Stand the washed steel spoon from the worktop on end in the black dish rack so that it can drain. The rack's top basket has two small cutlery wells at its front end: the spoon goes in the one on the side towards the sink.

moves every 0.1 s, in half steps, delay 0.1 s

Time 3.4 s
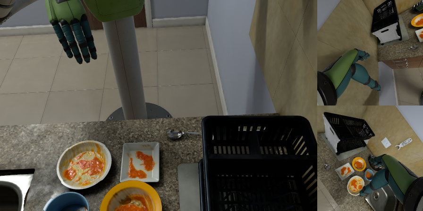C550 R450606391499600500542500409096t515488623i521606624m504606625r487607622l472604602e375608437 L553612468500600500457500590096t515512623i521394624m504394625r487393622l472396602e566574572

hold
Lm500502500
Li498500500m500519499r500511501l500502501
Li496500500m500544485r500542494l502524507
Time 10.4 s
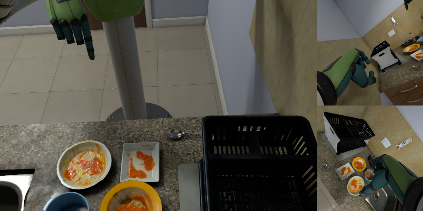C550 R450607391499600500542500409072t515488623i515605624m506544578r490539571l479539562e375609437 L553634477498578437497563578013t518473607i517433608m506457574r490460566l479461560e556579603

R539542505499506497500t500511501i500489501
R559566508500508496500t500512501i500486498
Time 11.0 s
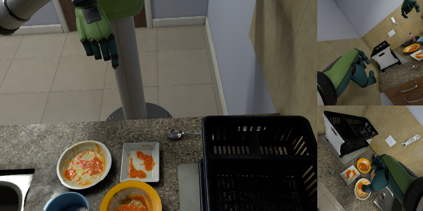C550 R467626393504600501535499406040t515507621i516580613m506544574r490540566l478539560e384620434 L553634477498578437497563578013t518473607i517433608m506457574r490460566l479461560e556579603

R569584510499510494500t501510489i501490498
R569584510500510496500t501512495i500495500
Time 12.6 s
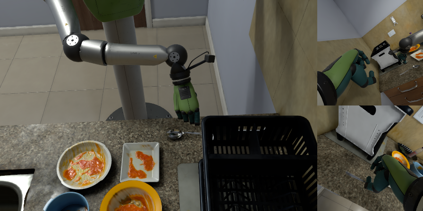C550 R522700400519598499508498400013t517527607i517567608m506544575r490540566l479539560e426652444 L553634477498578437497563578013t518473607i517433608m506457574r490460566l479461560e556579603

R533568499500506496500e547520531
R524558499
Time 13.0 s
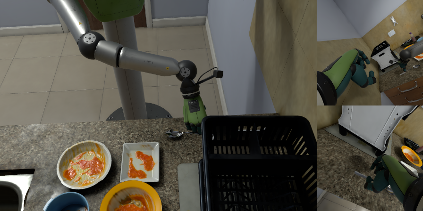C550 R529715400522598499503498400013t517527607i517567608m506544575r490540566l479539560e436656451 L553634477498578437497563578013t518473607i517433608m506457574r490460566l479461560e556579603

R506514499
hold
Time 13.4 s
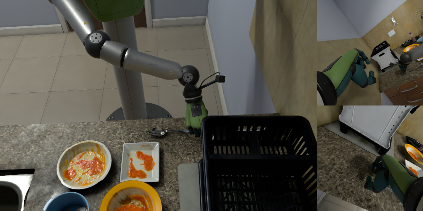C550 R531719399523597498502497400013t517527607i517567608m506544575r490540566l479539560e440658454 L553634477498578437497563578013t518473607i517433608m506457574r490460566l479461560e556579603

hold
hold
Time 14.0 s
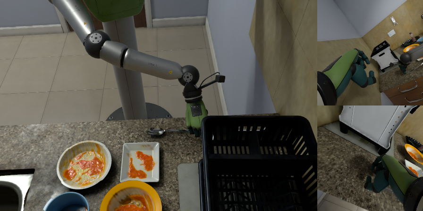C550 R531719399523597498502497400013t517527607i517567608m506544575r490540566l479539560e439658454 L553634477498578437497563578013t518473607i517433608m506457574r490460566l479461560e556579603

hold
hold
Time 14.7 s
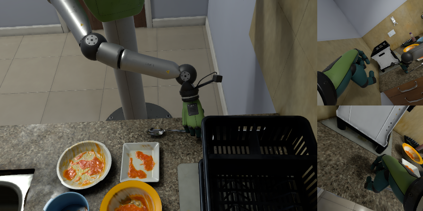C550 R523719401516599499502498400013t517527607i517567608m506544575r490540566l479539560e432658449 L553634476498578437497563578013t518473607i517433608m506457574r490460566l479461560e556579603

R450500512505500515500e466492479
R460500508503500511500
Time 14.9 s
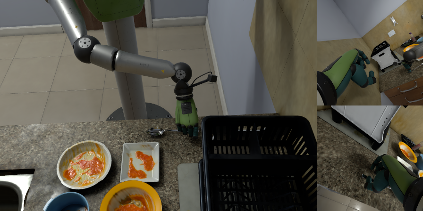C550 R518719402511599500502500400013t517527607i517567608m506544575r490540566l479539560e430658448 L553634477498578437497563578013t518473607i517433608m506457574r490460566l479461560e556579603

R476500504502500508500
R492500502
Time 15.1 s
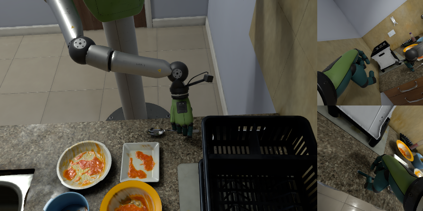C550 R514719403507600501502501400013t517527607i517567608m506544575r490540566l479539560e426657446 L553634477498578437497563578013t518473607i517433608m506457574r490460566l479461560e556579603

hold
hold
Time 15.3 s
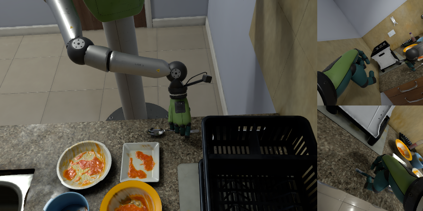C550 R512719403505600501502501400013t517527607i517567608m506544575r490540566l479539560e426657446 L553634477498578437497563578013t518473607i517433608m506457574r490460566l479461560e556579603

hold
R503504499
R504508500
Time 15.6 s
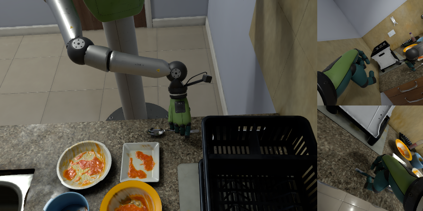C550 R512719403505600501502501400013t517527607i517567608m506544575r490540566l479539560e426657446 L553634477498578437497563578013t518473607i517433608m506457574r490460566l479461560e556579603

R503510502
R502508501
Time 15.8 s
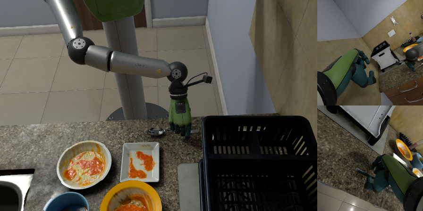C550 R513720403505600502502501400013t517527607i517567608m506544575r490540566l479539560e427658446 L553634477498578437497563578013t518473607i517433608m506457574r490460566l479461560e556579603

R502508501
R503508499
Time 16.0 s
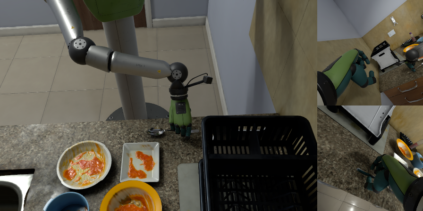C550 R513721403505600502502501400013t517527607i517567608m506544575r490540566l479539560e427658447 L553634477498578437497563578013t518473607i517433608m506457574r490460566l479461560e556579603

R503508499498500499500
R502510501
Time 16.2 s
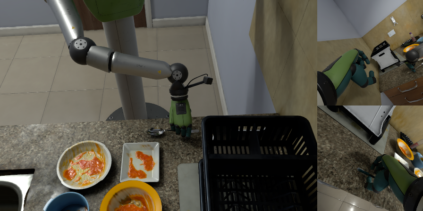C550 R513722403505600501502501400013t517527607i517567608m506544575r490540566l479539560e427658447 L553634477498578437497563578013t518473607i517433608m506457574r490460566l479461560e556579603

R502510501
R500510500
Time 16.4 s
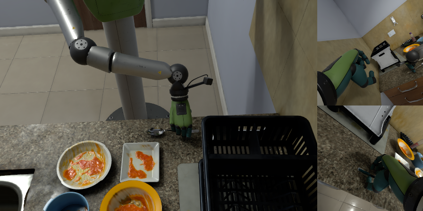C550 R514723404505600501502501400013t517527607i517567608m506544575r490540566l479539560e428659447 L553634477498578437497563578013t518473607i517433608m506457574r490460566l479461560e556579603

R500510500
R500510500
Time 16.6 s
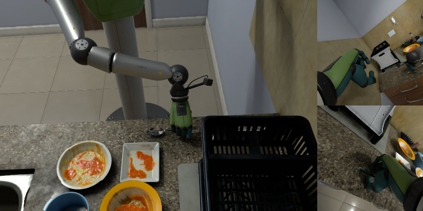C550 R514724404505600501502501400013t517527607i517567608m506544575r490540566l479539560e428660448 L553634477498578437497563578013t518473607i517433608m506457574r490460566l479461560e556579603

R500510500
R500500500
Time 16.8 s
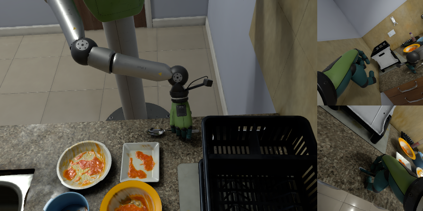C550 R514724403505600501502501400014t517527607i517567607m506544575r490540566l479539560e428660448 L553634477498578437497563578013t518473607i517433608m506457574r490460566l479461560e556579603

hold
hold
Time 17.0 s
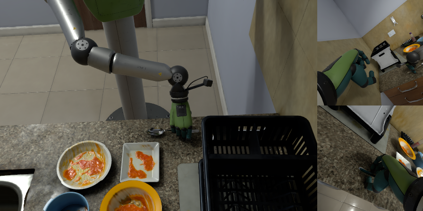C550 R514724404505600501502501400013t517527606i517567607m506544575r490540566l479539560e428660448 L553634477498578437497563578013t518473607i517433608m506457574r490460566l479461560e556579603

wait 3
Rt500504500i500496501
hold
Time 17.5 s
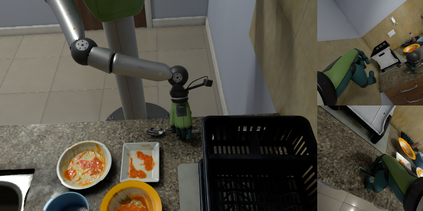C550 R514724403505600501502501400013t517527607i517567607m506544575r490540566l479539560e428660448 L553634477498578437497563578013t518473607i517433608m506457574r490460566l479461560e556579603

R500502500t501504500i501495500
Ri501495500
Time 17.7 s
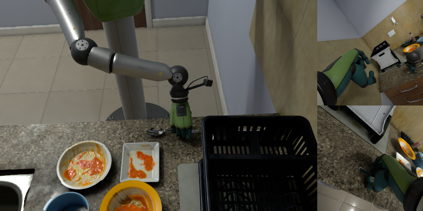C550 R514724403505600501502501400010t517530607i517565608m506544575r490540566l479539560e428660448 L553634477498578437497563578013t518473607i517433608m506457574r490460566l479461560e556579603

Rt500502500i500495500
Ri500495500
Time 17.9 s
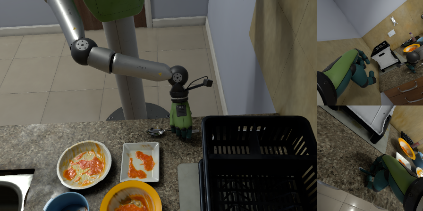C550 R514724403505600501502501400007t518531607i518562608m506543575r490540566l479539560e428660448 L553634477498578437497563578013t518473607i517433608m506457574r490460566l479461560e556579603

Rt500503500i500495500
Rt500503500i501495500
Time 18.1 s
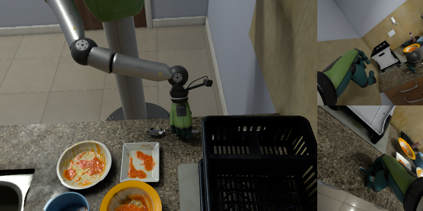C550 R514724403505600501502501400003t517533607i518559608m506543575r490540566l479539560e428660448 L553634477498578437497563578013t518473607i517433608m506457574r490460566l479461560e556579603

Rt500503500i500495500
Rt500500499i500499499m500500499
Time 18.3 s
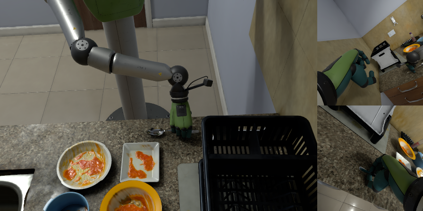C550 R514724403505600501502501400001t517534607i519557608m506543575r490540566l479539560e428660448 L553634477498578437497563578013t518473607i517433608m506457574r490460566l479461560e556579603

Rt500500498i500499498m500500497r500500498l500500498
Rr500500497l500500497
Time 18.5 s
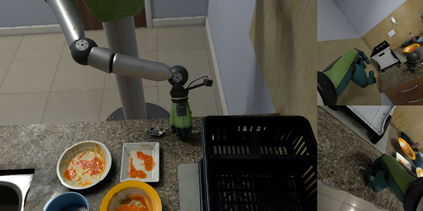C550 R514724403505600501502501400001t517534607i518556608m506543574r490540566l479539560e428660448 L553634477498578437497563578013t518473607i517433608m506457574r490460566l479461560e556579603

Rt500503499i500497500m500500497r500500497
Rm500500497r500500497l500501498
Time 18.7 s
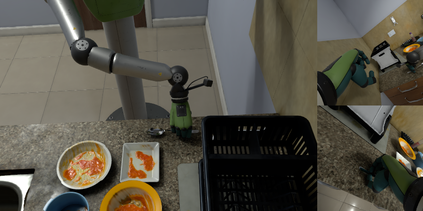C550 R514724403505600501502501400001t517534606i519556607m506544572r490540564l479539558e428660448 L553634477498578437497563578013t518473607i517433608m506457574r490460566l479461560e556579603

R500502500m500500497r500501498l500501498
hold
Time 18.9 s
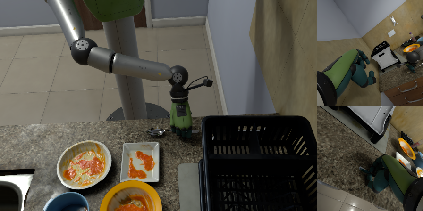C550 R514724403505600501502501400001t517534606i519556608m506544570r490540562l479539557e428660448 L553634477498578437497563578013t518473607i517433608m506457574r490460566l479461560e556579603

Rt501502499
R499502502
hold
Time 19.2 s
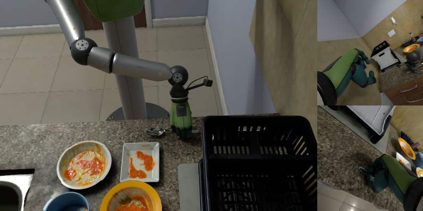C550 R514724403505600501502501400000t518534606i519556608m506544569r490541561l479540555e428660448 L553634477498578437497563578013t518473607i517433608m506457574r490460566l479461560e556579603

R500502500
hold
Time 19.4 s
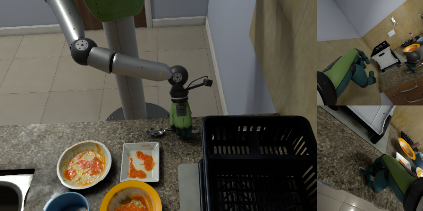C550 R514724403505600501502501400000t518535606i519556608m506544569r490541561l479540555e428660448 L553634477498578437497563578013t518473607i517433608m506457574r490460566l479461560e556579603

hold
R500494500
R500486500
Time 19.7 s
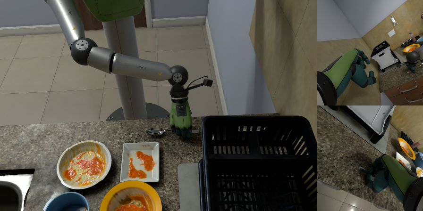C550 R514724404505600501502501400000t518535606i519556608m506544569r490541561l479540555e428660448 L553634477498578437497563578013t518473607i517433608m506457574r490460566l479461560e556579603

R498476499499500497500i501497498
R498470499500500493500
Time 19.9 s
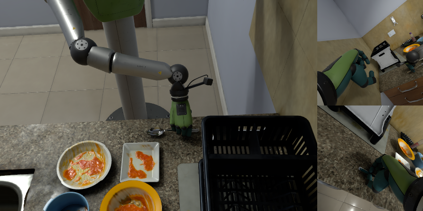C550 R514722404506600501502501400000t518534606i519555608m506544569r490541561l479540555e428659448 L553634477498578437497563578013t518473607i517433608m506457574r490460566l479461560e556579603

R498464499501500491500
R498460499500500488500
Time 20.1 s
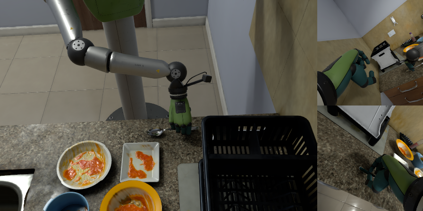C550 R514719404509600501502501400000t518534606i519555608m506544569r490541561l479540555e426659446 L553634477498578437497563578013t518473607i517433608m506457574r490460566l479461560e556579603

R496456500500500488500
R496452500498500487500
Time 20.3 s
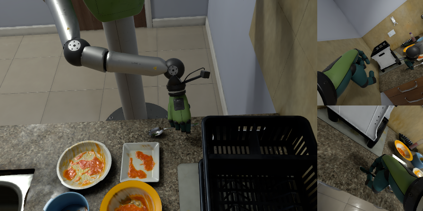C550 R514714403513599501502500400000t518534606i519555608m506544569r490541561l479540555e423658445 L553634477498578437497563578013t518473607i517433608m506457574r490460566l479461560e556579603

R496448500500500486500e468482483
R496444500501500484500
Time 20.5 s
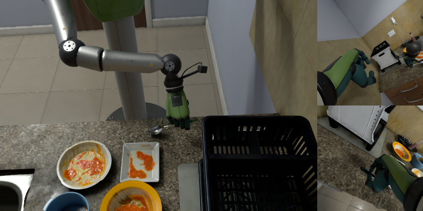C550 R513707403520598500502500400000t518534606i519555607m506544569r490541561l479540555e418656442 L553634477498578437497563578013t518473607i517433608m506457574r490460566l479461560e556579603

R493440500500500481500
R493436500499500478500
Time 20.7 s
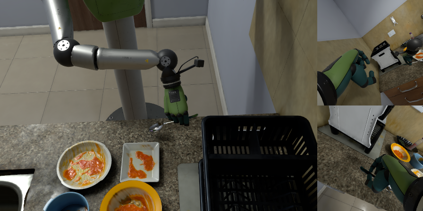C550 R513703403524597500502500400000t518534606i519555607m506544569r490541561l479540555e416655441 L553634477498578437497563578013t518473607i517433608m506457574r490460566l479461560e556579603

R494432499499500476500
R495428497499500476500e462484489
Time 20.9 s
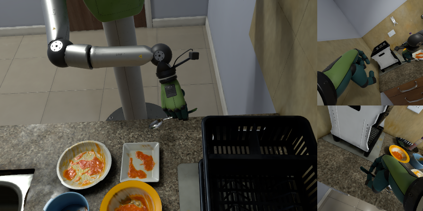C550 R512695403533595500502499400000t518534606i519555607m506544569r490541561l479540555e412654440 L553634477498578437497563578013t518473607i517433608m506457574r490460566l479461560e556579603

R499424497497498479500e468480487
R504418498494498480500e477480491
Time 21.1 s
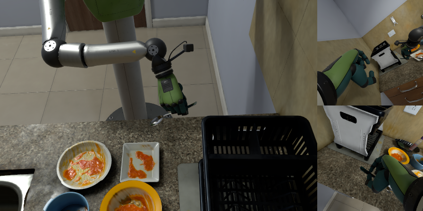C550 R512687403541591499502498400000t518534606i519555607m506544569r490541561l479540555e408653439 L553634476497578437497563578013t518473607i517433608m506457574r490460566l479461560e556579603

R509416496492498479500e484480492
R512412496491498480500e490478494
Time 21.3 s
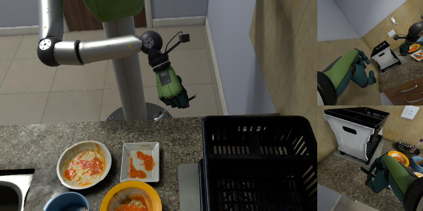C550 R513678403548588497502495400000t518534606i519555607m506544569r490541561l479540555e405650438 L553634477498578437497563578013t518473607i517433608m506457574r490460566l479461560e556579603

R516410493490496482500e499474494
R521406492489496484500e506470494
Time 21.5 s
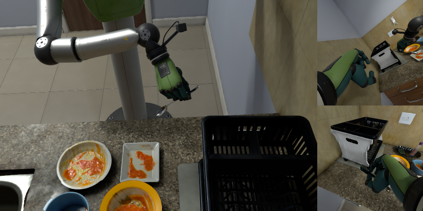C550 R516666402556583494503490401000t518534606i519555607m506544569r490541561l479540555e404647436 L553634477498578437497563578013t518473607i517433608m506457574r490460566l479461560e556579603

R525402490489498484500e512468496
R528400489488498485500e518464497
